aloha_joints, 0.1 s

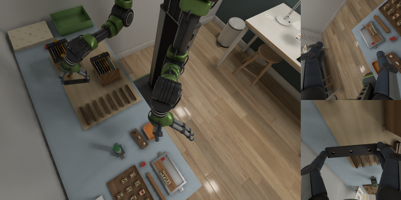R joints -27 8 94 -30 -66 -130, 567 -29 152, 14 7 -99, -95 31 -11, 119, tips 0 -68 145, 12 68 146, -12 68 146. L joints 38 0 133 0 -110 91, 336 535 319, -18 68 -71, 67 -45 -59, 126, tips 0 75 145, 12 -74 147, -12 -74 147. Torso joints 751. Base. Camera 521 545 917, -30 -30 -91, -83 55 9
[0.668, -0.007, 2.319, 0.001, -1.928, 1.584, 1.00, 0.000, 0.075, 0.145, 0.012, -0.074, 0.147, -0.012, -0.074, 0.147, -0.472, 0.148, 1.645, -0.518, -1.154, -2.268, 0.94, 0.000, -0.068, 0.145, 0.012, 0.068, 0.146, -0.012, 0.068, 0.146, 0.751, 0.000, 0.000, 0.000]

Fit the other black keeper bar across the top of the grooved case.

[0.668, -0.007, 2.320, 0.002, -1.928, 1.584, 1.00, 0.000, 0.075, 0.145, 0.012, -0.074, 0.147, -0.012, -0.074, 0.147, -0.534, 0.039, 1.848, -0.509, -1.237, -2.309, 0.82, 0.000, -0.054, 0.148, 0.012, 0.057, 0.149, -0.012, 0.057, 0.149, 0.751, 0.000, 0.000, 0.000]
